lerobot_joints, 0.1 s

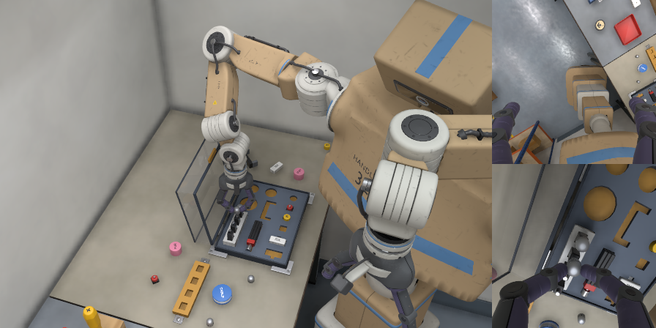R joints 74 88 -120 131 -52 -29 -21, 147 -433 97, 0 0 -100, -80 60 0, 13, tips 0 -15 146, 0 15 146. L joints 160 -8 -146 71 -61 84 -117, 377 143 581, 2 0 -100, 0 -100 0, 126, tips 0 75 146, 0 -74 147. Torso joints 626. Base. Camera 766 337 1275, -46 -53 -71, -75 66 -1
{"right_j1.pos": 73.8, "right_j2.pos": 88.4, "right_j3.pos": -120.0, "right_j4.pos": 130.7, "right_j5.pos": -51.7, "right_j6.pos": -28.8, "right_j7.pos": -20.9, "right_grip.pos": 10, "right_thumb_x.pos": 0.0, "right_thumb_y.pos": -15.1, "right_thumb_z.pos": 145.7, "right_index_x.pos": 0.0, "right_index_y.pos": 14.6, "right_index_z.pos": 146.3, "left_j1.pos": 160.1, "left_j2.pos": -7.9, "left_j3.pos": -146.5, "left_j4.pos": 70.6, "left_j5.pos": -61.3, "left_j6.pos": 84.2, "left_j7.pos": -117.3, "left_grip.pos": 100, "left_thumb_x.pos": 0.0, "left_thumb_y.pos": 74.5, "left_thumb_z.pos": 146.0, "left_index_x.pos": 0.0, "left_index_y.pos": -74.1, "left_index_z.pos": 146.5, "t1.pos": 626.5, "forward.pos": 0.0, "left.pos": 0.0, "turn_left.pos": 0.0}

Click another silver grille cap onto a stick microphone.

{"right_j1.pos": 72.3, "right_j2.pos": 86.9, "right_j3.pos": -120.8, "right_j4.pos": 128.9, "right_j5.pos": -48.8, "right_j6.pos": -29.3, "right_j7.pos": -22.1, "right_grip.pos": 0, "right_thumb_x.pos": 0.0, "right_thumb_y.pos": -6.0, "right_thumb_z.pos": 142.0, "right_index_x.pos": 0.0, "right_index_y.pos": 0.0, "right_index_z.pos": 140.6, "left_j1.pos": 160.1, "left_j2.pos": -7.9, "left_j3.pos": -146.5, "left_j4.pos": 70.6, "left_j5.pos": -61.3, "left_j6.pos": 84.2, "left_j7.pos": -117.3, "left_grip.pos": 100, "left_thumb_x.pos": 0.0, "left_thumb_y.pos": 74.5, "left_thumb_z.pos": 146.0, "left_index_x.pos": 0.0, "left_index_y.pos": -74.1, "left_index_z.pos": 146.5, "t1.pos": 626.4, "forward.pos": 0.0, "left.pos": 0.0, "turn_left.pos": 0.0}
